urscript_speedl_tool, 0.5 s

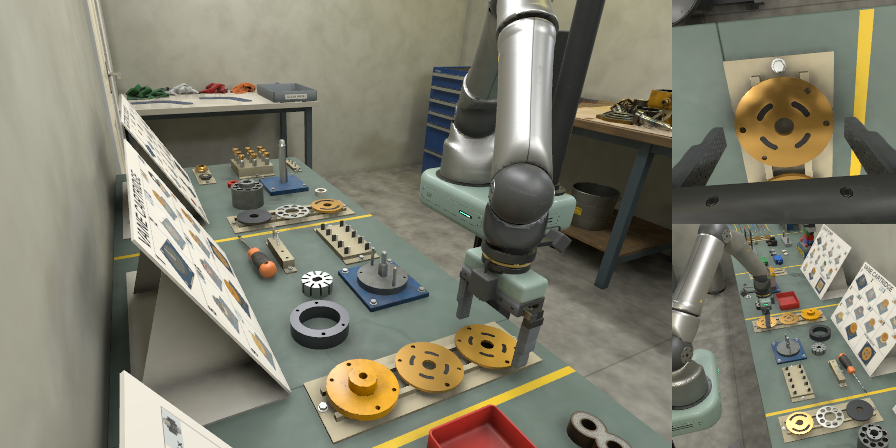R 241 409 505, 0 100 0, 42 0 -91, 108. Base. Camera 447, 1 42 91, 100 -2 0

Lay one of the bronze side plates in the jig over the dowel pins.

speedl(in_tool([-0.002, 0.001, 0.010, 0.00, 0.00, 0.00]), a=5)
rq_move(5)
set_base([0.000, 0.000, 0.000])
